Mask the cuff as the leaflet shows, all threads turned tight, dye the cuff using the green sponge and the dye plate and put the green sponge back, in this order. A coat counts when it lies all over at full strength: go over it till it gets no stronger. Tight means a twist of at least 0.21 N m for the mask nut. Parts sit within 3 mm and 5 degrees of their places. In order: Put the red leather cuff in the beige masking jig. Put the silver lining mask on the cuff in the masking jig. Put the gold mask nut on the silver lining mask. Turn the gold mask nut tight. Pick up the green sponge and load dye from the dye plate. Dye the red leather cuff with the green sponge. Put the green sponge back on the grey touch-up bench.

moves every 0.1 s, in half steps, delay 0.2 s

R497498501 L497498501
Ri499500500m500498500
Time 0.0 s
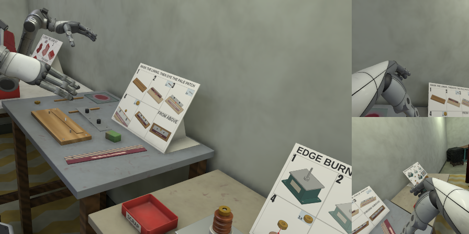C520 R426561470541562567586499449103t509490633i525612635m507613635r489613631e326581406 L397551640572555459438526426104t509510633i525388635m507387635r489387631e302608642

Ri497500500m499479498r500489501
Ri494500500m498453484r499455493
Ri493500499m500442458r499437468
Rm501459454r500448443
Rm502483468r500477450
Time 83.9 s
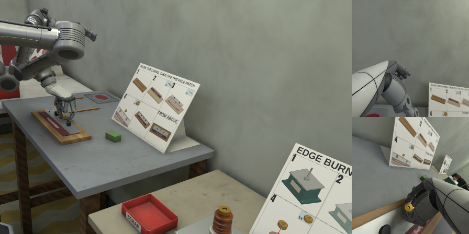C520 R393627580500600500598500479021t515530635i526568636m506567635r489547560e417537523 L397551640572555459438526426104t509510633i525388635m507387635r489387631e302608642

R499498497500392500500t500500499i500502500e518454429
R497500497502392501500t500497499i500505500m500504500
R499496497502392501500t499496500i500506500m500506500r500498505e512456412
R497498497501390503500r500497507
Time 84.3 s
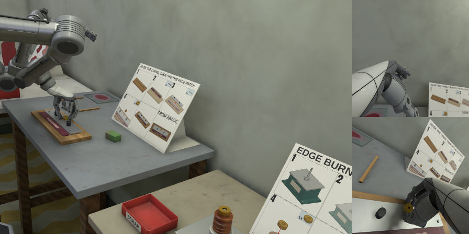C520 R393627580500600499591500542025t515528634i526569636m506569635r489547560e420529510 L397551640572555459438526426104t509510633i525388635m507387635r489387631e302608642

R496496499501390503500t500499500r500497507e504474409
R496496499501392503500t500501500i499501500r500499506
R498496499503392503500
R498496499503392503500t500501500r500500503
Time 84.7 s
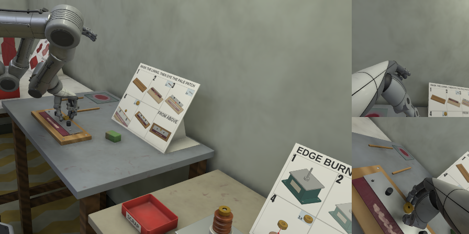C520 R393627580500600499545501589033t514525634i526575636m506575635r489544567e421524498 L397551640572556459438526426104t509510633i525388635m507387635r489387631e302608642

R498496499501390503500
R498496499499390502500e499488540
R498498499499392502500
R499500497499392502500
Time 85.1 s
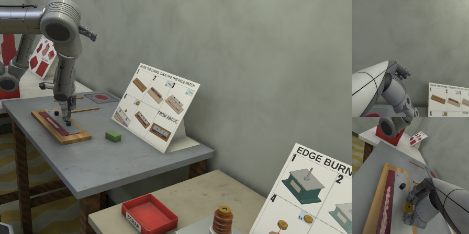C520 R393627580500600500461500592033t514526634i525575636m506575635r489544571e420518497 L397551640572556459438526426104t509510633i525388635m507387635r489387631e302608642

R496498500499392502500
R496496500498392499500
R496496500498392499500e481504605
R496498500497392501500
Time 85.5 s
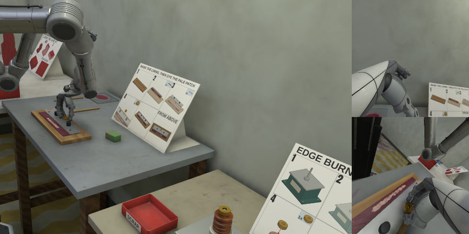C520 R393627580500600501408500540033t514526634i525575636m506575635r489544571e419520510 L397551640572556459438526426104t509510633i525388635m507387635r489387631e302608642

R496498500498390499500
R497498501496390499500
R497498501496392499500
R496498500496392499500
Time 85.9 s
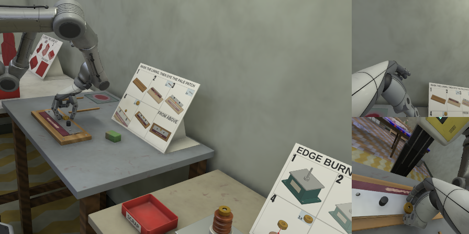C520 R393627580500600501406500465033t514526634i525575636m506575635r489544571e414521530 L397551640572556459438526426104t509510633i525388635m507387635r489387631e302608642

R496498499499392497500e461494575
R498496499499392497500t500503500i500496500m500498500e469498556
R496498499499392497500t501506500i500493500m500494500
R498498499499410497500t501509500i500494500m500491500
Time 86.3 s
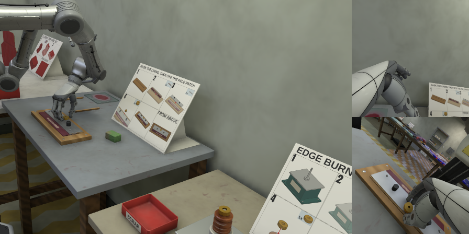C520 R393627580500600501456500410033t514526634i525575636m506575635r489544571e407519544 L397551640572556459438526426104t509510633i525388635m507387635r489387631e302608642

R498498499498450499500t501504500i500494500m500496500
R498498499498502499500t500501500i500498500m501500500
R499498497498556499500t500506498i499494498m500498498r500500499
R501498498500592500500t501512496i499492497m500494497r500500497
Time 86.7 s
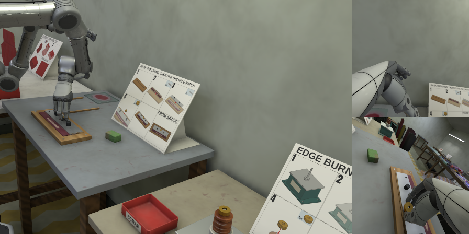C520 R393627580500600500504500400022t515531635i526570636m506569636r489544571e404517549 L397551640572555459438526426104t509510633i525388635m507387635r489387631e302608642

R499500497500606500500t501515495i499491497m500493497
R499500497502608501500t501514496i499491497m500493498r500500497e537528435
R499498497502608501500t501514496r500500497
R499498497502608501500t501514496r500500497
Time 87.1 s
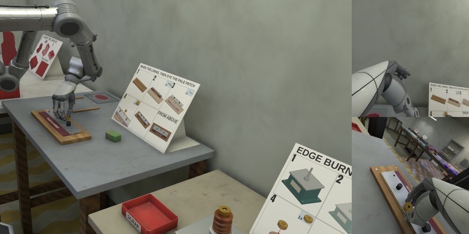C520 R393627580500600499444499417019t516533633i526569635m507569634r489544569e411523538 L397551640572556459438526426104t509510633i525388635m507387635r489387631e302608642

R499498497502608501500t501514496r500500497
R499498497502608501500t501514496i498492498r500501497
R497498497502608501500t501514496r500501497e524502402
R497498497502608501500t501514496r500501497
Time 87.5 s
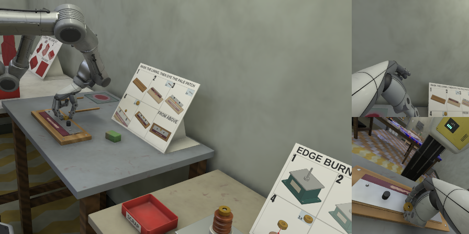C520 R393627580500600499402500480019t516532634i527568635m507568635r489544565e417525520 L397551640572555459438526426104t509510633i525388635m507387635r489387631e302608642

R496498499504608501500t501514496
R498498499504608500500t501515496r500501498
R498498499503608499500t501515496m500495498
R498498499503606499500t501515496r499502499
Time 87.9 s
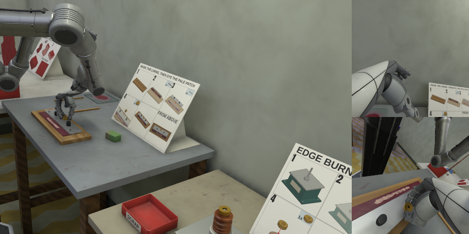C520 R393627580500600499416500554019t516532634i526568635m507568634r489545561e420522501 L397551640572556459438526426104t509510633i525388635m507387635r489387631e302608642

R498498499503608499500t501515496
R497498501503608499500t501515496
R497498501503606499500t501515496e499498513
R497498501501606496500e506536502
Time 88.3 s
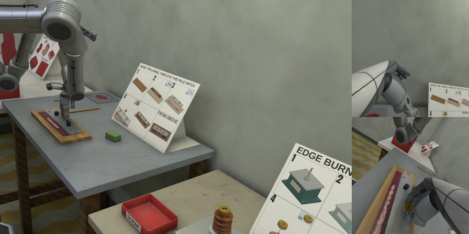C520 R393627580499600499478500597019t516532634i526568635m507568634r489547560e420517496 L397551640572556459438526426104t509510633i525388635m507387635r489387631e302608642

R498500499499608497500
R499500497499608497500
R498498499500608496500t502516495e498552570
R498498499500606496500
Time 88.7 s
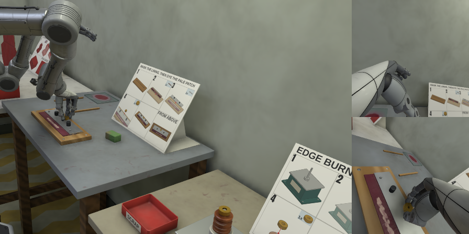C520 R393627580498600500552501586019t515531634i526567635m507567634r488547560e421525500 L397551640572556459438526426104t509510633i525388635m507387635r489387631e302608642

R498500499500606496500e487546590
R498500499499606497500
R498498499497608497500e482544577
R498498499497588497500
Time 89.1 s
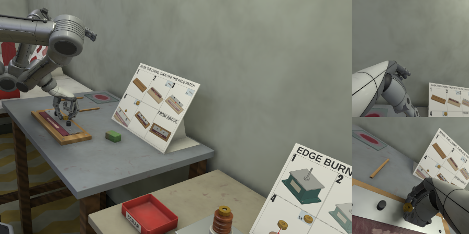C520 R393627580498600501594501535019t515531634i526567635m507567634r488547560e419533511 L397551640572556459438526426104t509510633i525388635m507387635r489387631e302608642

R498498499497548497500t502516496m499497499
Rt502517495
hold
hold
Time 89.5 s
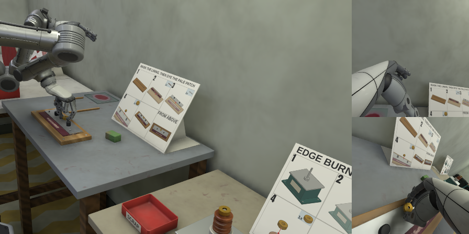C520 R393627580500600501597500477019t515531634i526567635m507567634r488547560e417540522 L397551640572555459438526426104t509510633i525388635m507387635r489387631e302608642

R499498497500500500500
hold
hold
hold
R501498498500494500500t501511498i499495499m500498500
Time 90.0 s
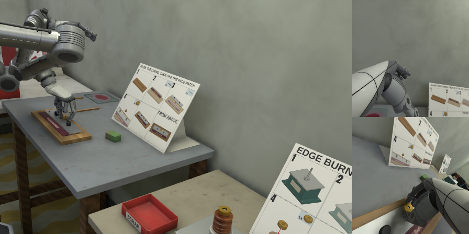C520 R393627580500600500597500476019t515531634i526567635m506567634r488547560e416540522 L397551640572555459438526426104t509510633i525388635m507387635r489387631e302608642

R501498498498484499500t500503500i500499500m500499500
R502498501498450499500t500499500i500501500m500501500
R502498501500416500500e514462454
R501498498502396501500i500501500m500502500
R497498497502392501500t500501499i500502500e518456419
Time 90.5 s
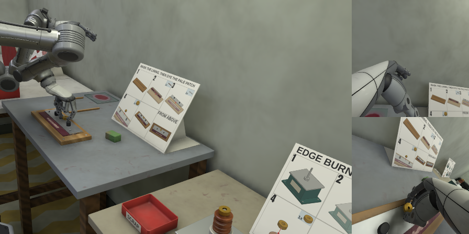C520 R393627580500600499600500490022t515529634i526568636m506567635r488547560e417539521 L397551640572555459438526426104t509510633i525388635m507387635r489387631e302608642

R497498497502390501500t500498499i500504500m500504500
R496498499502390501500i500504500e508452415
R498498499501390503500t500498500
R498496499501390503500i500503500m500502500r500498504
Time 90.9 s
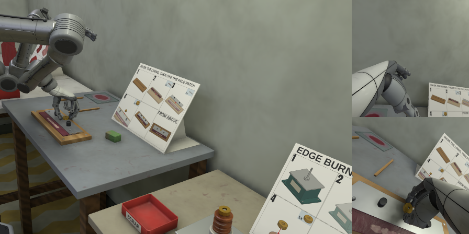C520 R393627580501600499574500567027t515527633i526571635m506571635r488547560e421527503 L397551640572555459438526426104t509510633i525388635m507387635r489387631e302608642

R498496499501390503500t500500501m500502501r500498505e498466452
R496496499501390503500r500499506
R494496498501390503500m501502500r501499505
R491498496501390503500
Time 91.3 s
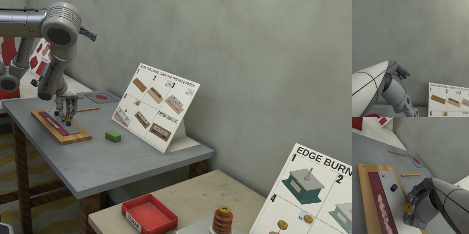C520 R394627580501600500507500600033t515526634i526578636m506574635r488545564e420520494 L397551640572556459438526426104t509510633i525388635m507387635r489387631e302608642

R485498494499388504500i501492499
R480498490497386503500i504489498e499508560
R474498485496384505500i506494499r500499503e497518576
R475498481497384503500
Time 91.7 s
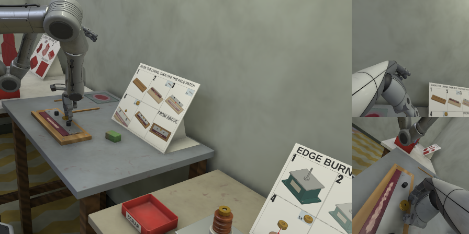C520 R397627582502600501438500578036t515526634i519583636m506575635r489544568e420518501 L398552640572556459438526426104t509510633i525388635m507387635r489387631e302608642

R493498495497388501500t500501500i501501501
R501502503496388500500t500500499
R500500504496388500500t500499500
R497498501498390499500t500499500e473520595
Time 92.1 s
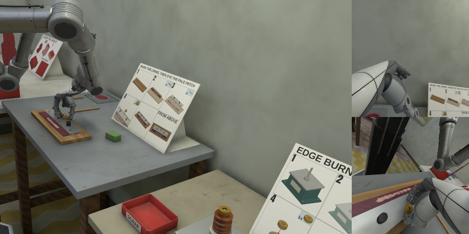C520 R393627579500600501401500511033t515527634i526576636m507575635r489543571e417521518 L397551639572556459438526426104t509510633i525388635m507387635r489387631e302608642

R494498498498390499500
R497498497498390499500
R498498499497390497500
R498498499497390497500t500501500i500496499m500499500
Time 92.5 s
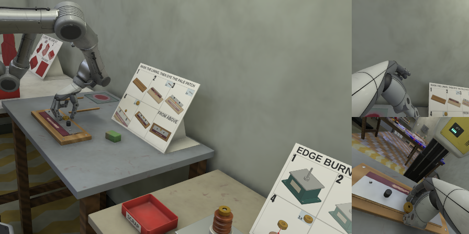C520 R393627580499600501415500447033t514526634i526576636m507575635r489543571e414522531 L397551640572556459438526426104t509510633i525388635m507387635r489387631e302608642

R496498499497390497500t501505500i500493499m500496500
R498498499498398499500t501508501i500494500m500493501
R498496499498434499500t502510500i500496500m500491500e472478538
R499496497498478499500t501504500i500501500m500499500
